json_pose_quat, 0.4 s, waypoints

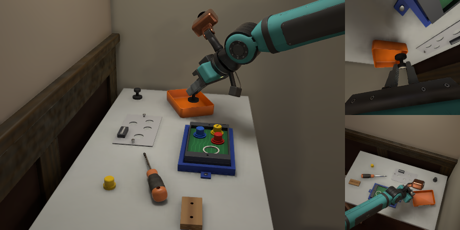R 818 -203 92, 64 -24 -73, 35 94 1, 21. Camera 498 747 470, 34 -84 -42, -92 -39 3
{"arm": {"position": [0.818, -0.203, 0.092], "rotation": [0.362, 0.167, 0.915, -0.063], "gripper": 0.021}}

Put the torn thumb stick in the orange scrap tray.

{"arm": {"position": [0.868, -0.290, 0.087], "rotation": [0.365, 0.158, 0.915, -0.061], "gripper": 0.000}}
